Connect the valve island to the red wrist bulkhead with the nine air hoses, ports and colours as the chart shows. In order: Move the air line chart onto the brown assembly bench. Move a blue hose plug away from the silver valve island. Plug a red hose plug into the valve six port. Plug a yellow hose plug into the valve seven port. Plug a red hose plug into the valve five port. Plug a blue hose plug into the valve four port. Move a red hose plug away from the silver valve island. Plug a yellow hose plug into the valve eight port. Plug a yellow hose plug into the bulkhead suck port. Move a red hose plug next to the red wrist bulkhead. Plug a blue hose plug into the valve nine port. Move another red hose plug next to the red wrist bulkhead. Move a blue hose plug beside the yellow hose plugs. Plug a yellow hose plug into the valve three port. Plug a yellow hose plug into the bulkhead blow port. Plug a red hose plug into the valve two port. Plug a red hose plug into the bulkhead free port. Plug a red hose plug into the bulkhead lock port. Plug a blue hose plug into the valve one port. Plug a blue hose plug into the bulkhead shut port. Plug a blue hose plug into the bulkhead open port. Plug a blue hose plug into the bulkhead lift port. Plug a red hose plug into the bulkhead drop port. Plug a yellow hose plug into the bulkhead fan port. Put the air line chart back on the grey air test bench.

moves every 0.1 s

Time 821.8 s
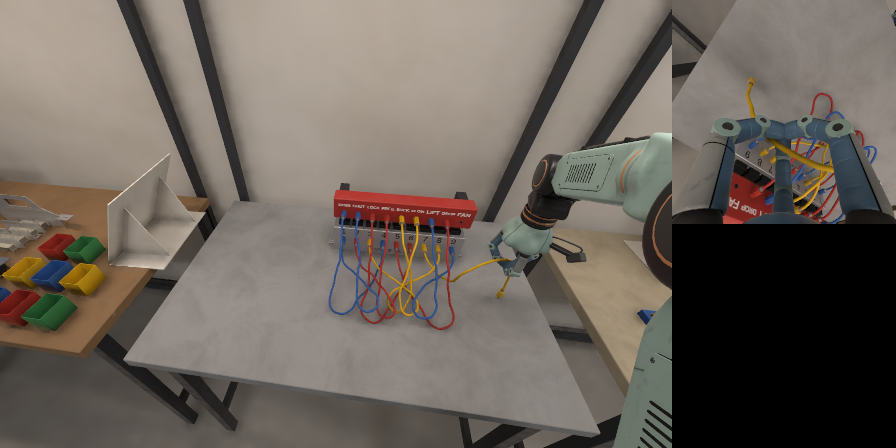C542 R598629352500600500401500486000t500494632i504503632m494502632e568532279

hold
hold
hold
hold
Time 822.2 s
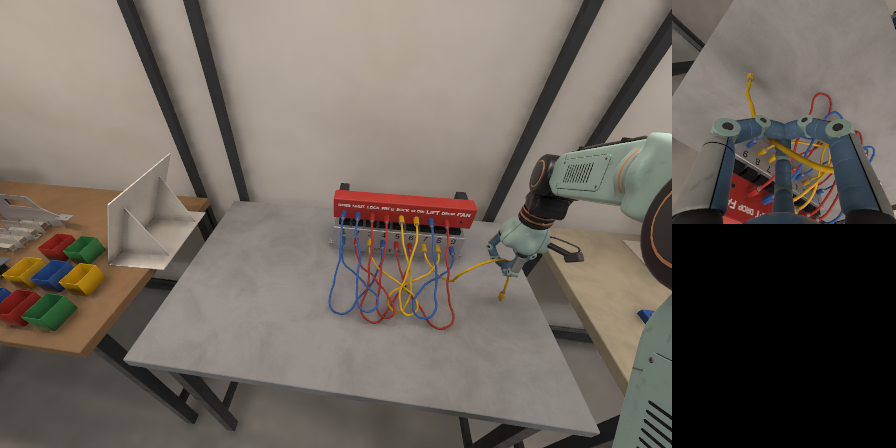C542 R597629353500600500401500485000t500494632i504503632m494502632e567532279

hold
hold
R500500500500499500500
hold
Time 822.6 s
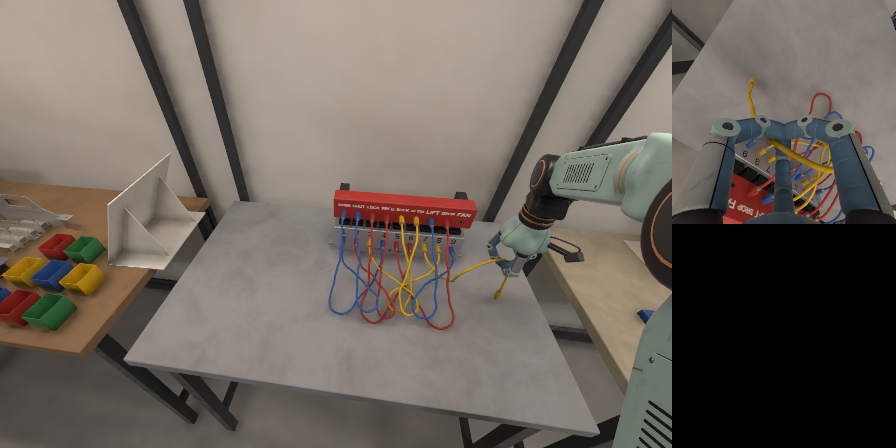C542 R597629353500600500401500484000t500494632i504503632m494502632e567532279

hold
hold
hold
hold
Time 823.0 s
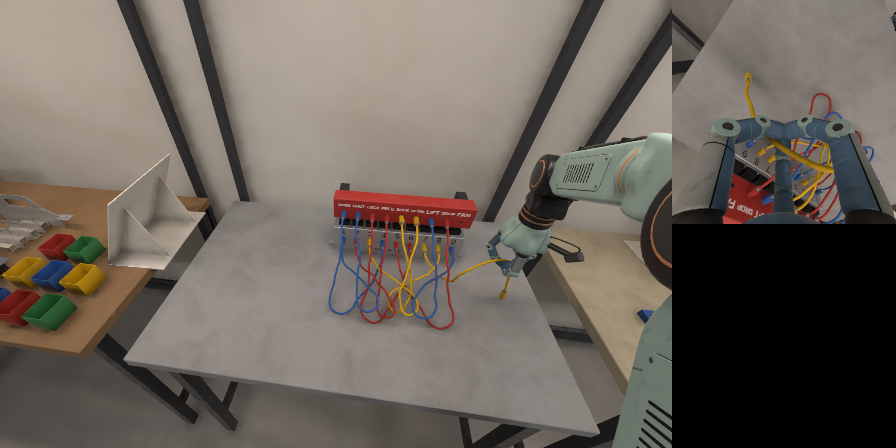C542 R597629353500600500401500484000t500494632i504503632m494502632e568532279

hold
hold
hold
hold
